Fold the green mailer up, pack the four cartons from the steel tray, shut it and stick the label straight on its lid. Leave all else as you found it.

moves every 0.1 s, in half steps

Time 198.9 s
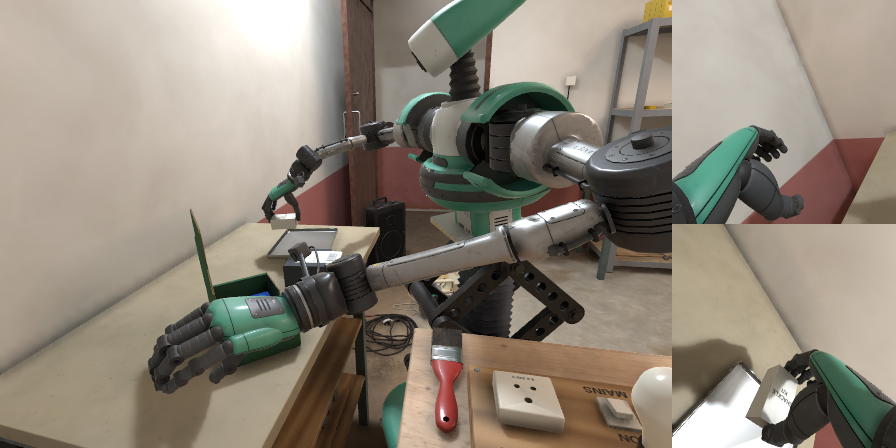C519 R451588531502597526400500507076t515501624i521591625m504592625r488589622l473588610e529533580 L450576339431571485556566550062t515492624i521415625m503415625r488414621l472412609e572527333

R465494386498484501500e419530441
R464494387498484501500e423522436
R464494387500484500500e427518430
R462494385500484500500e429514423
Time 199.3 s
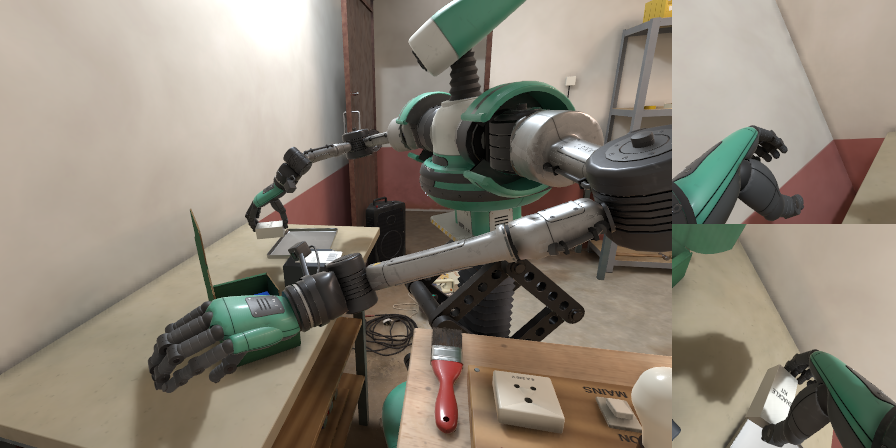C519 R443587508499597526400500495076t515501624i521591625m504592625r488589622l473588610e513538567 L450576339431571485556566550062t515492624i521415625m503415625r488414621l472412609e572527333

R465496386500484500500e435514421
R465494386498484501500e441510417
R465494386498484501500e447508415
R467492384498484501500e454502410
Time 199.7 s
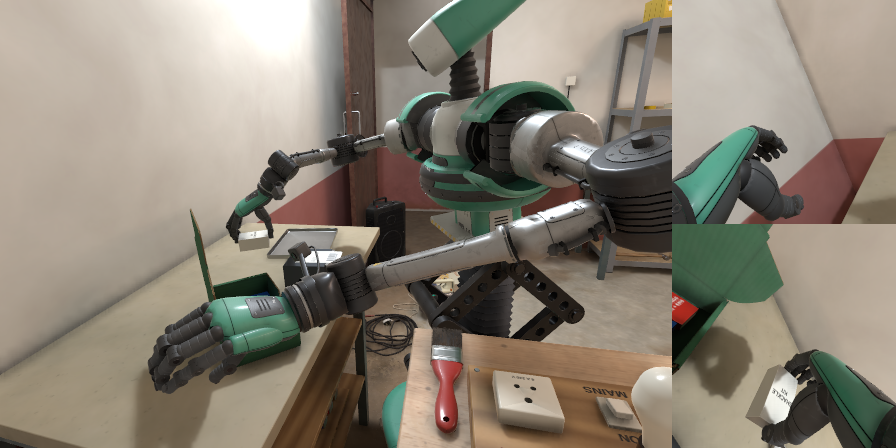C519 R436587485497597526401501484076t515501624i521591625m504592625r488589622l473588610e501540550 L450576339431571485556566550062t515492624i521415625m503415625r488414621l472412609e572527333

R477496384498484501500e461502409
R488498383500484503500e468502409
R507504384500484503500e476506415
R524506386498484501500e482506421
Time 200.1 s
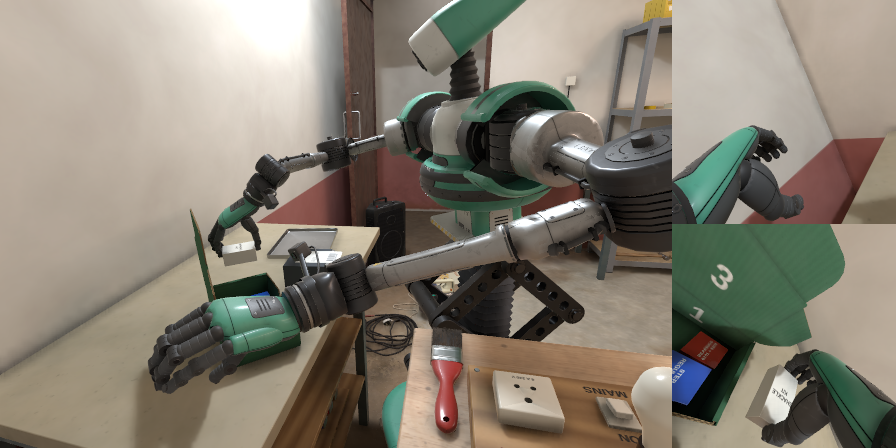C519 R432586461494597525404501474076t515501624i521591625m504592625r488589622l473588610e494540532 L450576339431571485556566550062t515492624i521415625m503415625r488414621l472412609e572527333

R538508388498484501500e489506423
R543510389500484500500e493506422
R549512390500484500500e498508421
R547512391500486500500e502508418
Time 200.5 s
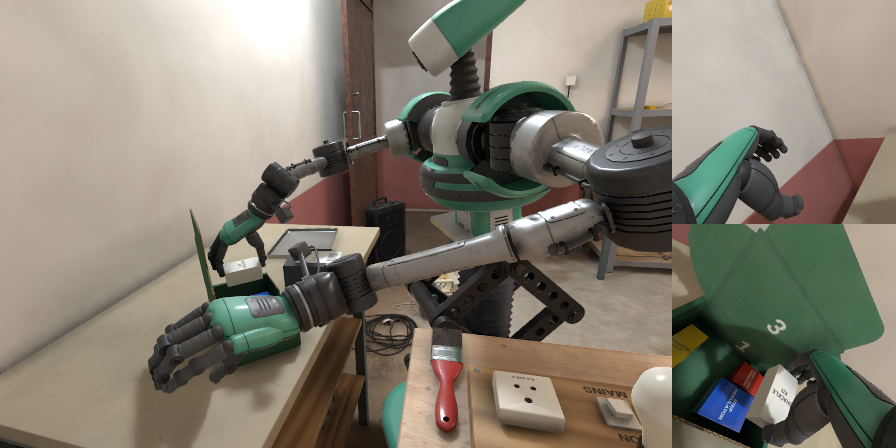C519 R440588438491597524407501463076t515501624i521591625m504592625r488589622l473588610e492542516 L450576339431571485556566550062t515492624i521415625m503415625r488414621l472412609e572527333

R547510391498488501500t499510501e507504414
R544510396498492501500e513502415
R529506433
R512502473
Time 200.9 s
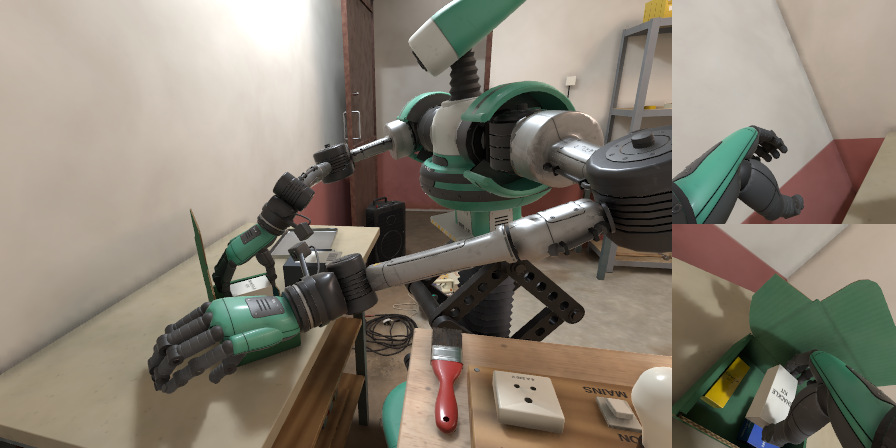C519 R449591416489597523410500456076t515500625i521590625m504592625r488589622l473588610e494542500 L450576339431571485556566550062t515492624i521415625m503415625r488414621l472412609e572527333

hold
hold
hold
hold
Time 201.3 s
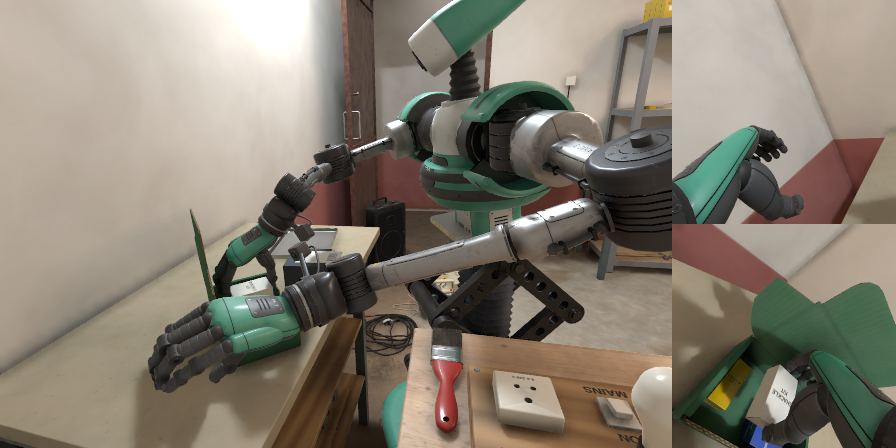C519 R449591416489597523410500457076t515500625i521590625m504592625r488589622l473588610e494542500 L450576339431571485556566550062t515492624i521415625m503415625r488414621l472412609e572527333

R503514498500502500500
R504532499
R504556499
R502568499500502500500
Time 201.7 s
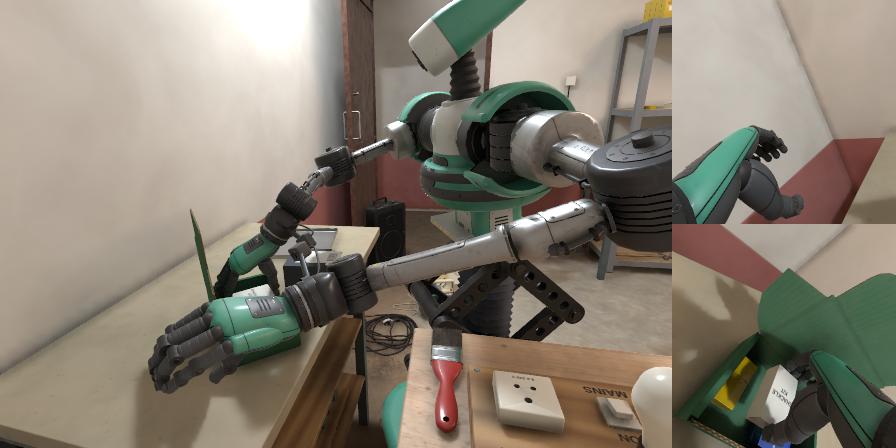C519 R450597416489597523410500457076t515500625i521590625m504592625r488589622l473588610e495545499 L450576339431571485556566550062t515492624i521415625m503415625r488414621l472412609e572527333

R502568499
R502556499
R501540502
R500526503t500508501i500495501m500498500l500501500
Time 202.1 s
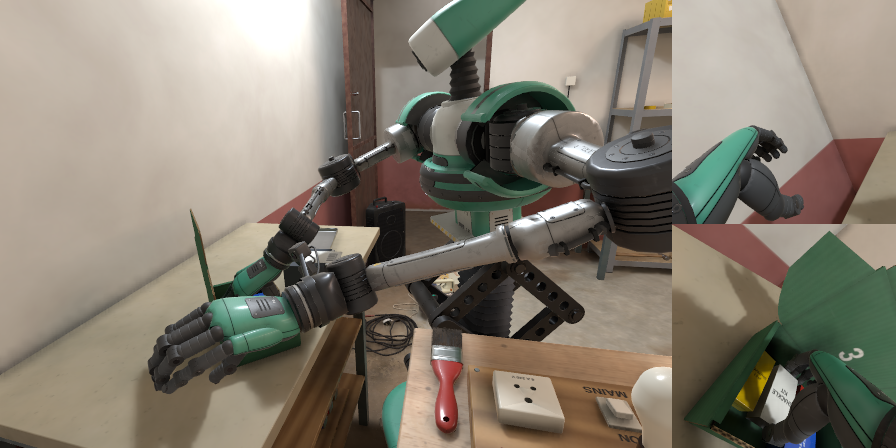C519 R450609415489597524409500458076t515500625i521590625m504592625r488589622l473588610e498550498 L450576339431571485556566550062t515492624i521415625m503415625r488414621l472412609e572527333

R501512502t500503500i500498500m500499500r500499500
Rt500499500i500501500m500501500r500501500
Rt500499500m500502500r500502500l500501500
R500500500t500498500i500502500m500502500r500503500l500502499
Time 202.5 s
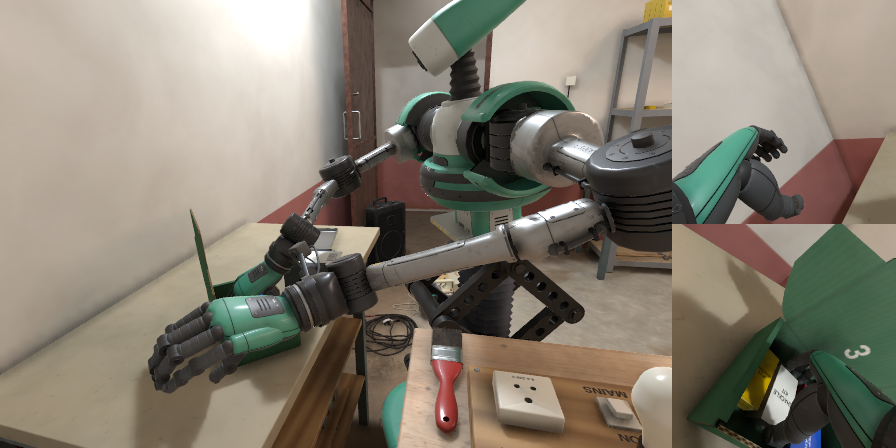C519 R450610416489597523409500458079t515498625i521592625m504593625r487591622l473589609e498551498 L450576339431571485556566550062t515492624i521415625m503415625r488414621l472412609e572527333

Ri500502500m500502500
Rt500499500m500502500
Ri500503500m500502500r500503500l499506498
Rt500501500i500503500m500502500r500504500l499507498
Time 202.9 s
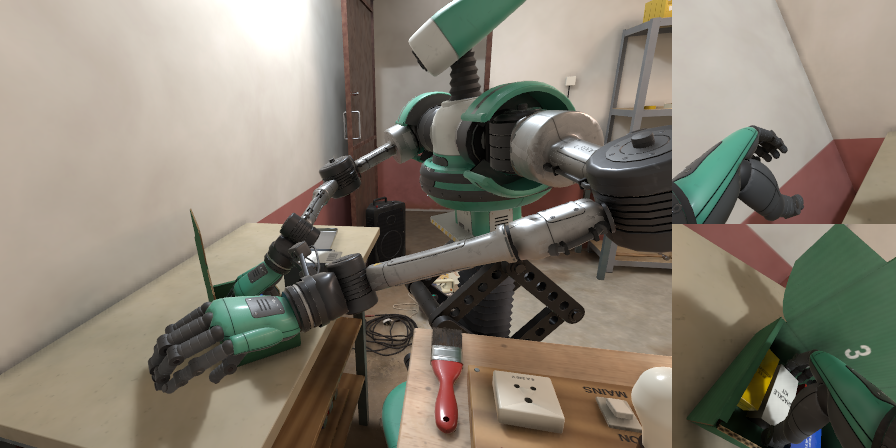C519 R450610416489597523409500458083t515497624i521595625m504595625r487594622l473590609e498551498 L450576339431571485556566550062t515492624i521415625m503415625r488414621l472412609e572527333

Rr500504500l499507497
Rt501500500l499506498
Rt500499500
Rl500501500
Rl500501500
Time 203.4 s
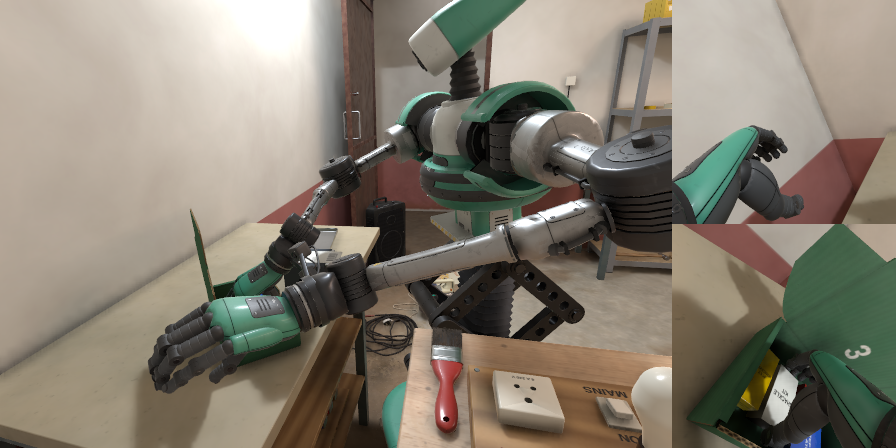C519 R450610416489597523409500458084t515497624i521596625m504596625r487597622l472597606e498551498 L450576339431571485556566550062t515492624i521415625m503415625r488414621l472412609e572527333

R500486500e494488502
R500462500
R500436500
R503418500
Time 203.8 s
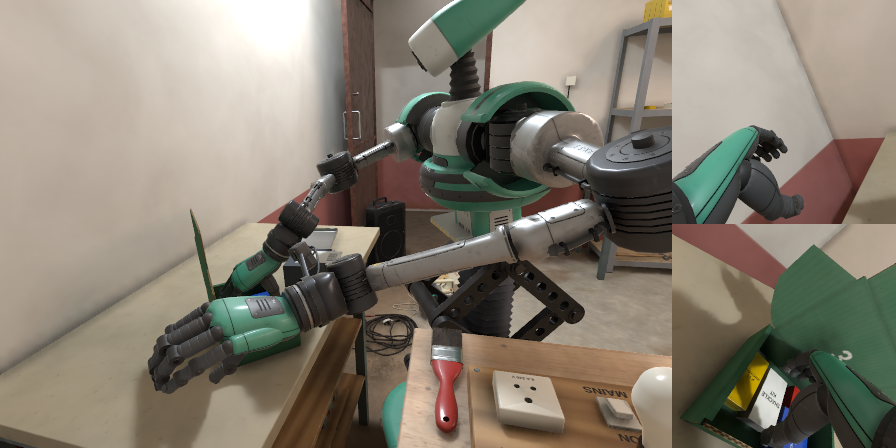C519 R450602416489597523409500458084t515497624i521596625m504596625r487597622l472596606e497548498 L450576339431571485556566550062t515492624i521415625m503415625r488414621l472412609e572527333

R501420524495500504500
R494438565484500509500e480486596
R489458601477500515500t500505500i500494500m500494500r500495500l500495502e487498638
R486466614472500516500t500511500i500489500m500489500r500489500e503502652
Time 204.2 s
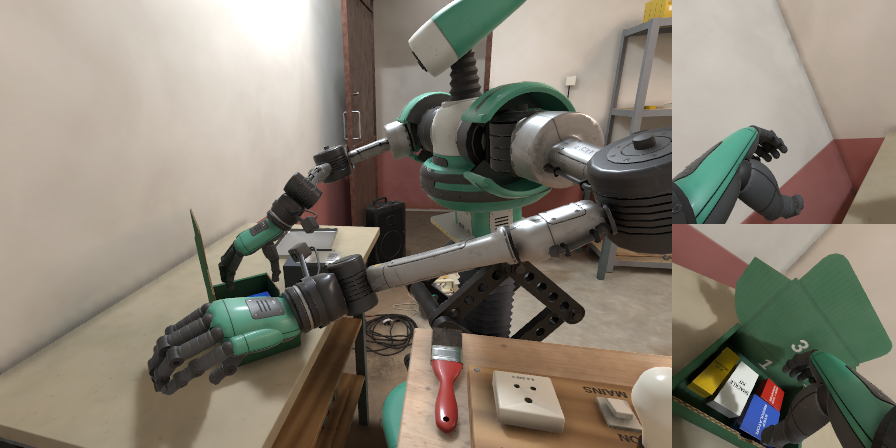C519 R449591426483597515410491458082t515498625i521595625m504595625r487596622l472595607e493545514 L450576339431571485556566550062t515492624i521415625m503415625r488414621l472412609e572527333

R484466613472500516500t500503500i500499500m500499500r500494500e519504647
R478468610474500515500t500508500i500497500m500498500r500494500l500497501e530502638
R467468606475500517500t500502500i500497500m500497500r500498500e540498625
R455468600473502518500t500503500i500496500m500495500e548496612
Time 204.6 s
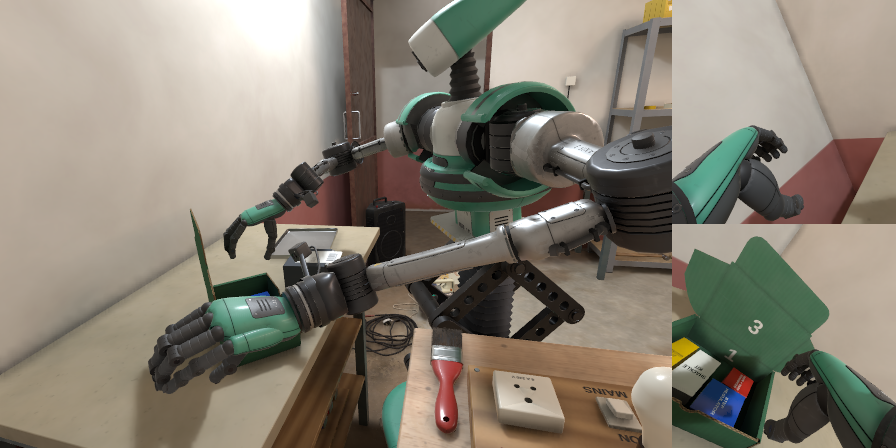C519 R442583449470595494412470463066t515507625i521587625m504588625r487587622l473587610e498545543 L450576339431571485556566550062t515492624i521415625m503415625r488414621l472412609e572527333

R441468591472502516500t500501500i500499500m500499500e547492595 L497498512
R429472582472500516500t500506500i500498500m500499500 L490502533
R415476563473500518500t500500499i500499500 L483502551
R404482539473500518500t500504500i500497500m500497500 L480500556
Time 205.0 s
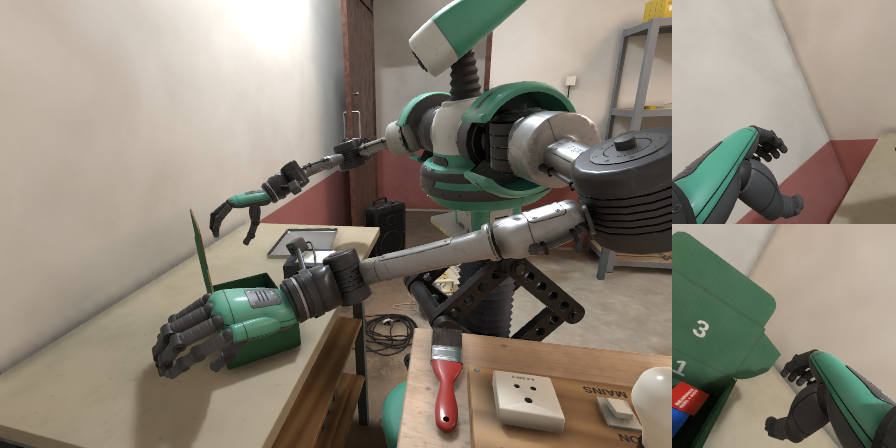C519 R427577463459588476417453470061t515510624i521586626m504586625r487587622l473587610e507544558 L448576346431571485556566550062t515492624i521415625m503415625r488414621l472412609e568528333

R401488505472500516500t500498500i500499500m500499500l499502499 L480500556
R401494475471502517500i500500499 L480500553e453496508
R404500453472502519500i500501500l500502499 L481500555e456498508
R405504442472502519500 L481498555e457500510
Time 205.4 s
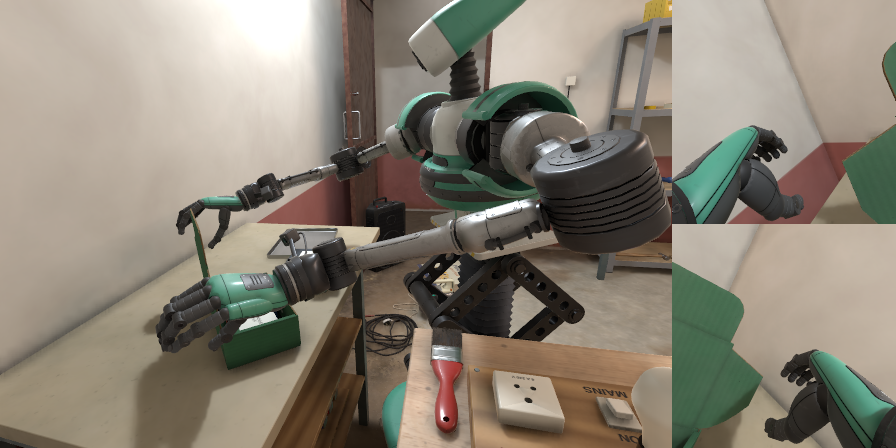C519 R406576458450577460423439481062t515509624i521585625m504585625r487587622l473586610e504551550 L444576357431571485556566550062t515492624i521415625m503415625r488414621l472412609e560528335

R428506452478500514500 L483502556e454502512
R464506472l499503499 L481500555e451500515
L486500544e466506511
L493498523e482504506
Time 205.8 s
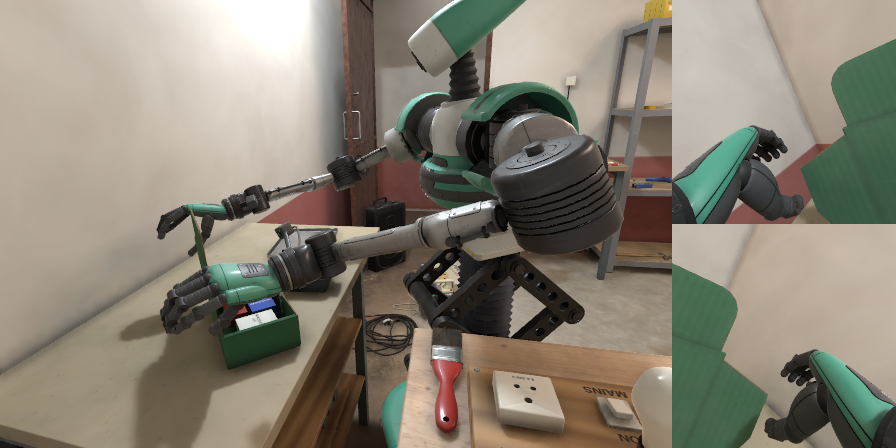C519 R399577453446571455425435486062t515508624i521586625m504585625r487587622l473585610e502556540 L440576367431571485556566550062t515492624i521415625m503415625r488414621l472412609e551529337

hold
hold
hold
hold
